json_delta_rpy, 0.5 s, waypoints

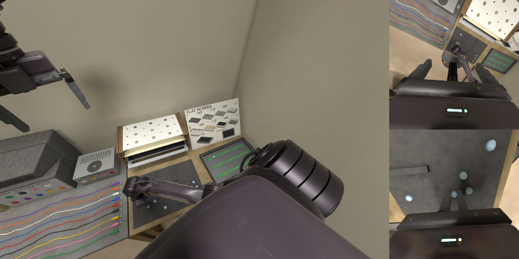R 444 4 13, 0 0 -100, -93 38 0, 15. L 512 25 604, 0 0 -100, 0 -100 0, 110. Base. Head -43 47. Camera 114 -54 805, 50 -46 -73, -68 -73 0

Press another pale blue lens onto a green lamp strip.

{"right": {"position": {"x": -3.1, "y": -10.7, "z": 35.0}, "rotation": {"roll": -0.1, "pitch": 0.7, "yaw": 0.0}, "grip": 0.00}, "left": {"position": {"x": 0.3, "y": -0.6, "z": -0.3}, "rotation": {"roll": 0.0, "pitch": -0.1, "yaw": 0.0}}, "base": {"forward": -0.1, "left": 0.2, "turn_left": 0.0}, "head": {"pan": 0.1, "tilt": 0.0}}
